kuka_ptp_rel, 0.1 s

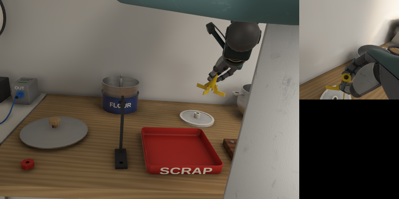R joints 35 64 133 -68 54, 432 -213 174, 60 18 -78, 27 -96 -2, 14, tips 15 32 124, 24 59 126, 6 61 125. Torso joints 901. Camera -205 274 384, 86 -36 -37, -36 -93 9

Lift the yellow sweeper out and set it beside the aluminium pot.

PTP_REL {A1 2.70, A2 3.46, A3 -2.46, A4 -1.22, A5 -0.39}
GRIP(0.0)
